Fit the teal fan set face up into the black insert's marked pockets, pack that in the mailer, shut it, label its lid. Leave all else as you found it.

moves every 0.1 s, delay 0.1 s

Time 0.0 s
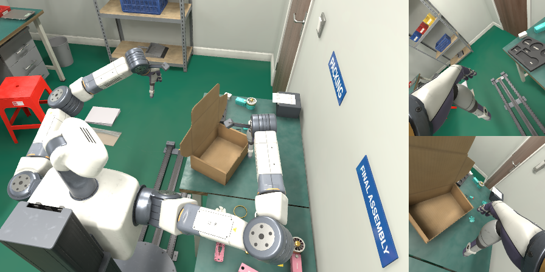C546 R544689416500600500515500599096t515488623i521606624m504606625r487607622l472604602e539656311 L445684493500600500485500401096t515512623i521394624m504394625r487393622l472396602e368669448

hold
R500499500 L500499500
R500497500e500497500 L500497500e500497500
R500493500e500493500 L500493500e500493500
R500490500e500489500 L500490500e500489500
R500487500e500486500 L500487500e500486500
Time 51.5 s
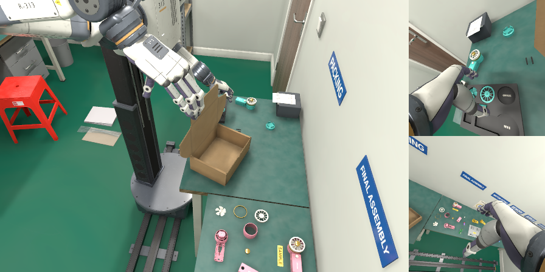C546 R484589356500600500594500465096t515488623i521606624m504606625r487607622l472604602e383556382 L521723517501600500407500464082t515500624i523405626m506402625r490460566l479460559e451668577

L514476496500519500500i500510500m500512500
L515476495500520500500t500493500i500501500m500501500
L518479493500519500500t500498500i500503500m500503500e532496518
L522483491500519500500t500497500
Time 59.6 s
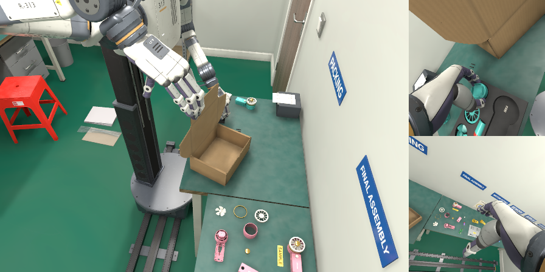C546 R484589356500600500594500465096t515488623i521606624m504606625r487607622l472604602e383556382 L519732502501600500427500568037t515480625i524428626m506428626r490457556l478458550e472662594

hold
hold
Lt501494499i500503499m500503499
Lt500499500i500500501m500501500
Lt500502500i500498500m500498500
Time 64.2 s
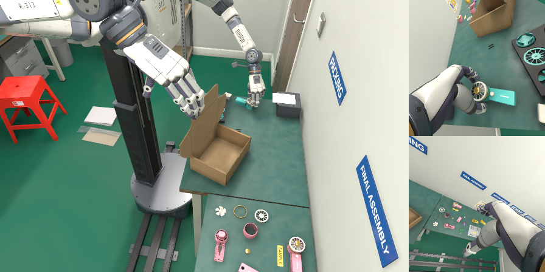C546 R484589356500600500594500465096t515488623i521606624m504606625r487607622l472604602e383556382 L562729526500600501484499599064t515492624i524414625m506414625r490459566l478461560e519635603

L500500500
hold
Lt500495500i500506500m500505500
hold
Lt500495500m500505500
Lt500496500i500505500m500505500
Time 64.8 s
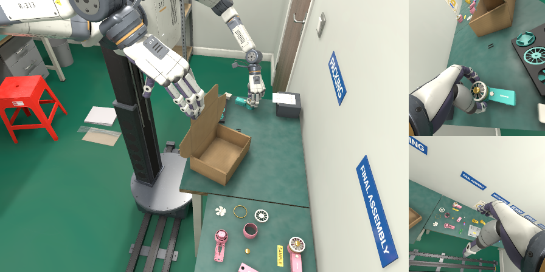C546 R484589356500600500594500465096t515488623i521606624m504606625r487607622l472604602e383556382 L562729526500600501484499599056t515489624i524418625m506417625r490459566l478461560e519635603

Lt500496500i500505500m500505500
Lt500496500i500505500m500505500
Lt500496500i500501500m500505500
Lt501500500m499500500
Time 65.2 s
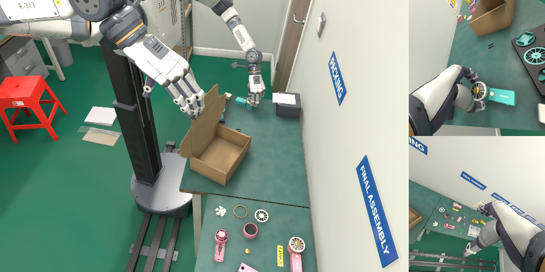C546 R484589356500600500594500465096t515488623i521606624m504606625r487607622l472604602e383556382 L562729526500600501484499599047t515486624i524423625m506423625r490459566l478461560e519635603

Lt501490499i499504500m500504499r500500499l501500499
Lt501480497i499509499m500508498r500500497l501500497
Lt502473494i499513497m500512496
Lt501475494r500500497
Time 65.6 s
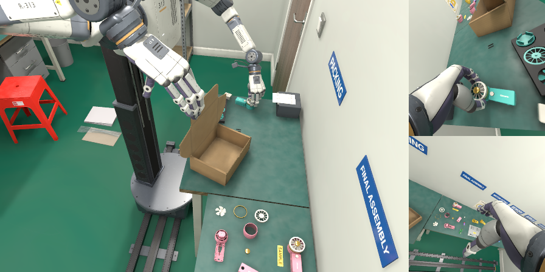C546 R484589356500600500594500465096t515488623i521606624m504606625r487607622l472604602e383556382 L562729526500600501484499599045t515483624i524424625m506424625r490459564l479461558e519635603

Lt502474494i499515497m500514496r500500497l501500497
hold
Li498514498r500500497
L500499500r500500497l500500498
L500495500
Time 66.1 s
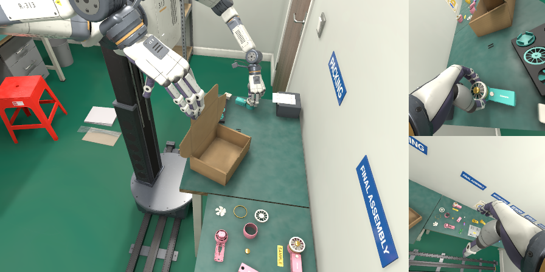C546 R484589356500600500594500465096t515488623i521606624m504606625r487607622l472604602e383556382 L562729526500600501484499599044t515483624i524425625m507424625r490460560l479461555e519635603

L500488500
L496480499500502500500m499513497r499499498l500499498
L491474497500505500500
L482477493500511500500
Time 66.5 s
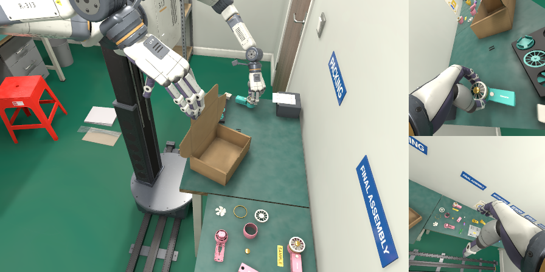C546 R484589356500600500594500465096t515488623i521606624m504606625r487607622l472604602e383556382 L561725526500600501485499599044t515483624i524425625m506424625r490460558l479461553e519632605

L473483491500516500500
L468489490500518501500r500498499l500499499
L468491490500518501500
L468492489500519500500
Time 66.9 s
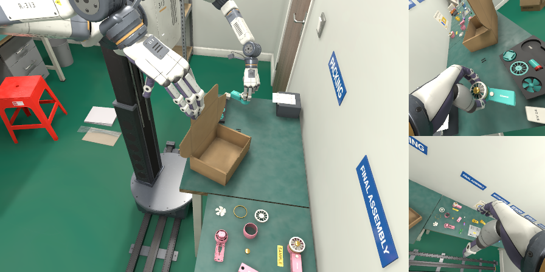C546 R484589356500600500594500465096t515488623i521606624m504606625r487607622l472604602e383556382 L551717522500600501505499600044t515483624i524425625m506424625r490459556l478459551e519629607

L468492489500519500500
L468494489500519500500
L468496489500519501500
L468498489500518501500
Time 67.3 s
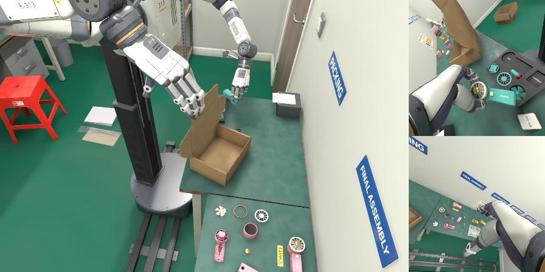C546 R484589356500600500594500465096t515488623i521606624m504606625r487607622l472604602e383556382 L538714518500600501532499595044t515483624i524425625m506424625r490457556l478459551e520630606

L468499489500518500500
L468501490500518500500e506507489
L467502489500519501500
L468504490500518501500
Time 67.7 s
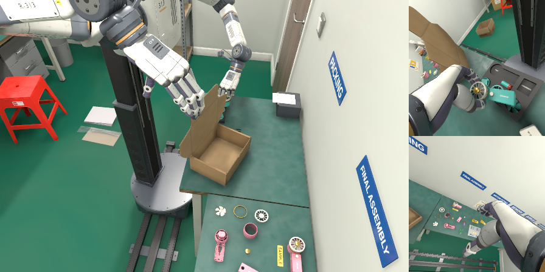C546 R484589356500600500594500465096t515488623i521606624m504606625r487607622l472604602e383556382 L524713513500600501556499583044t515483624i524425625m506424625r490457556l478459551e521633603

L468506489500518501500t501474493l500499500
L468507489500518500500
L469507489500518500500
L472510491500517500500
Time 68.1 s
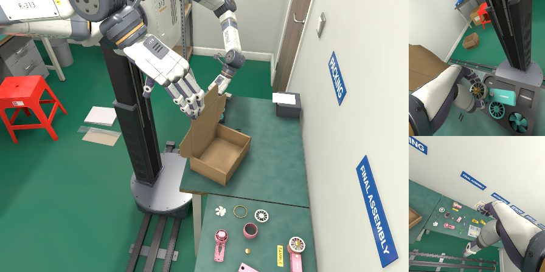C546 R484589356500600500594500465096t515488623i521606624m504606625r487607622l472604602e383556382 L511716508500600501576500565043t515483624i524425625m506424625r490457556l478458551e523639596

L477514493500513500500
L487515496500508500500
L495512499
L500506500
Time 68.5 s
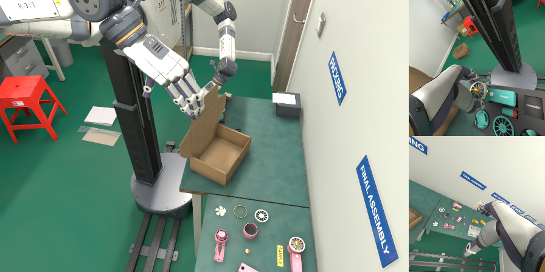C546 R484589356500600500594500465096t515488623i521606624m504606625r487607622l472604602e383556382 L501721505500600501587499549043t514483624i524425625m506424625r490457556l478458551e524645590

hold
hold
hold
L501501500500499501500
L501503500
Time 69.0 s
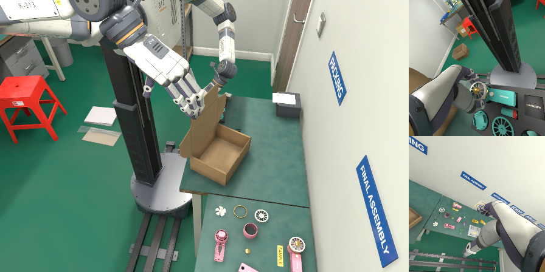C546 R484589356500600500594500465096t515488623i521606624m504606625r487607622l472604602e383556382 L501723505500600501587499549043t514483624i524425625m506424625r490457556l478458551e523645589

L501505501500499501500
L500506501500500501500
L500507500500500501500
L500507500
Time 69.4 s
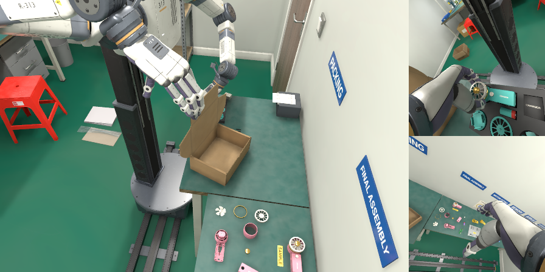C546 R484589356500600500594500465096t515488623i521606624m504606625r487607622l472604602e383556382 L501725505499600501587501550043t514483624i524425625m506424625r490457556l478458551e523646589

L500505500
L499503500
hold
hold
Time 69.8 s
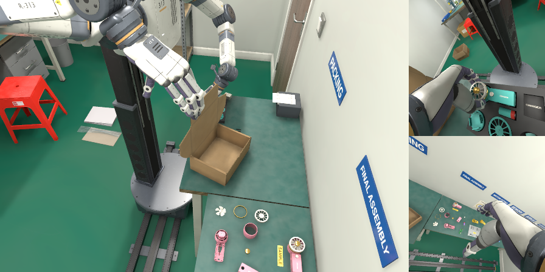C546 R484589356500600500594500465096t515488623i521606624m504606625r487607622l472604602e383556382 L501727505498600500587501550043t514483624i524425625m506424625r490457556l478458551e522647588

hold
Lt501487498i499507499m500507498
Lt500501500i500501500m500501500
Lt500502500i500498500m500498500
Lt500503500i500495500m500495500
Lt500507500i500490500m500491500r500501502l500501501
Li500492500r500503503l501503503
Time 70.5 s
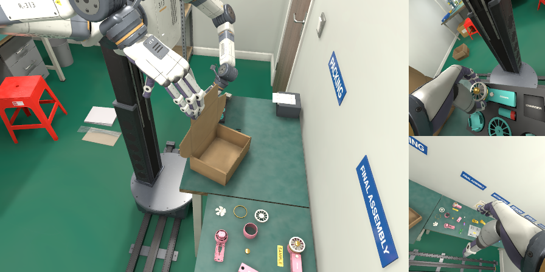C546 R484589356500600500594500465096t515488623i521606624m504606625r487607622l472604602e383556382 L501727505498600501587501550049t514486624i524423626m506422625r490457556l478458551e522647588

Lt501504500i500496500m500496500r500502506l500502504
Lt501500500r500501504l501501506
Lr500500503l501500505
Lr500500502
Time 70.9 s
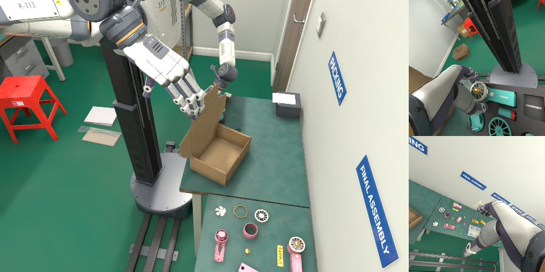C546 R484589356500600500594500465096t515488623i521606624m504606625r487607622l472604602e383556382 L501727505498600501587501550061t515492624i524415626m506415625r490460561l478460555e522647588

Lr500500502l501501502
Lr500500502l500500502
Lr500500502
L500497500r500500502l500500501
L500490500r500500502
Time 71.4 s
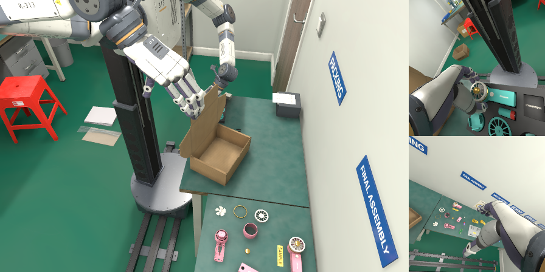C546 R484589356500600500594500465096t515488623i521606624m504606625r487607622l472604602e383556382 L501727505498600501587501550061t515491624i524416626m506415625r490460565l479461560e522647588

L501481500500499500500
L502472501500497500500
L504472505500493500500
L507479509500487500500
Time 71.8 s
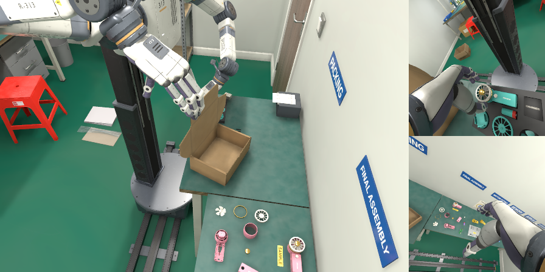C546 R484589356500600500594500465096t515488623i521606624m504606625r487607622l472604602e383556382 L502718506498600500585501553061t515491624i524416626m506415625r490460566l479461560e523644591

L509489512500483500500
L510495513500481500500
L509499513500481500500
L509501512500481500500
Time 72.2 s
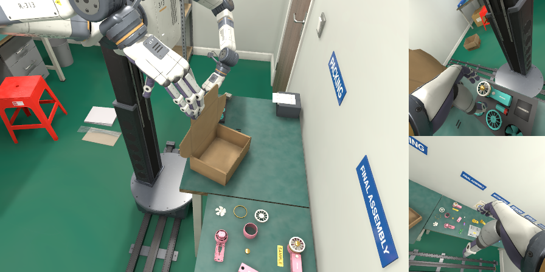C546 R484589356500600500594500465096t515488623i521606624m504606625r487607622l472604602e383556382 L505713511498600500570501572061t515491624i524416626m506415625r490460566l479461560e521637600

L510502512500481500500
L510503512500482500500
L509503513500481500500
L509503512500481499500
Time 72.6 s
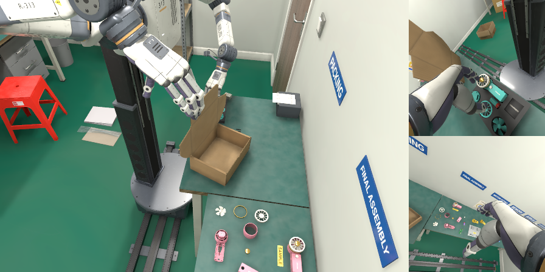C546 R484589356500600500594500465096t515488623i521606624m504606625r487607622l472604602e383556382 L509714516498600500548501588061t515491624i524416626m506415625r490460566l479461560e516632608

L509503513500481499500
L510503513500482500500
L510503512500482500500
L509503512500481500500
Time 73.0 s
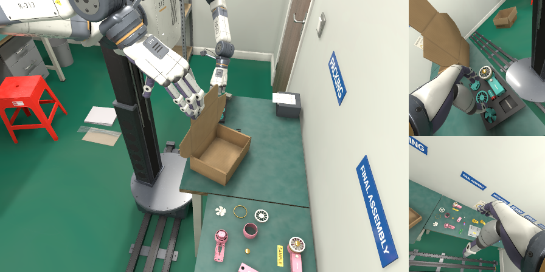C546 R484589356500600500594500465096t515488623i521606624m504606625r487607622l472604602e383556382 L513715521498600499522501598061t515491624i524416626m506415625r490460566l479461560e511627613

L509503512500481500500
L510503513500481499500
L510503513500481499500
L509502513500481500500
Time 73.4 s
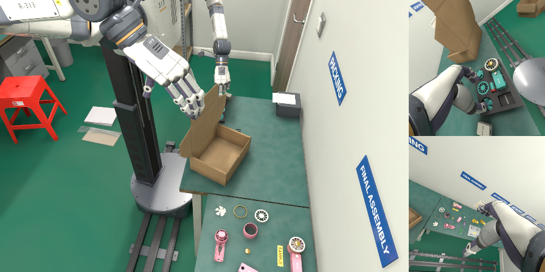C546 R484589356500600500594500465096t515488623i521606624m504606625r487607622l472604602e383556382 L517717527499600499494501600061t515491624i524416626m506415625r490460566l479461560e506624618

L509503512501481500500
L510503512501481500500
L510503512500481500500
L510503512500481499500
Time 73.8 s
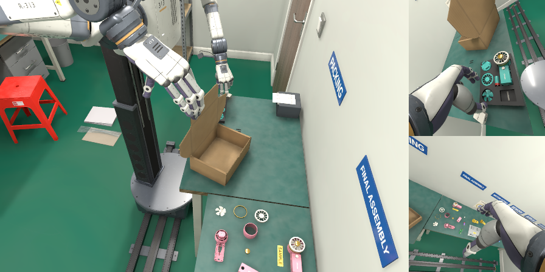C546 R484589356500600500594500465096t515488623i521606624m504606625r487607622l472604602e383556382 L521718532499600499467500595061t515491624i524416626m506415625r490460566l479461560e499624621

L509503512501481499500e478506504
L509503512501481500500e478507503
L510503512500481500500
L510503512500481500500
